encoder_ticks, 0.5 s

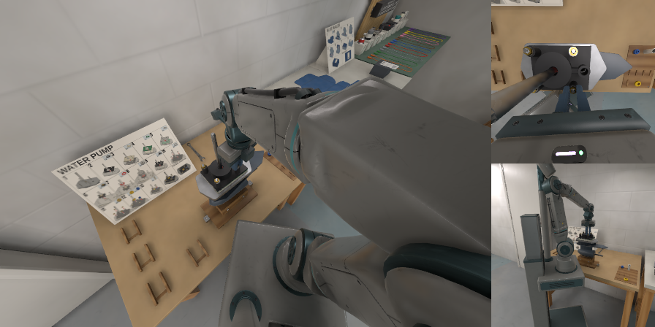R joints 8 -14 46 128 15 57 -27, 285 234 312, 6 10 -99, 84 -55 0, 12. Torso joints 463. Base. Head 9 55. Camera -5 161 739, 57 9 -82, 15 -99 0
2144,1884,2570,3507,2220,2694,1735,12,463,0,0,2048,2147,2672

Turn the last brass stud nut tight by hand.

2197,1864,2624,3510,2223,2689,1936,9,464,0,0,2048,2148,2672
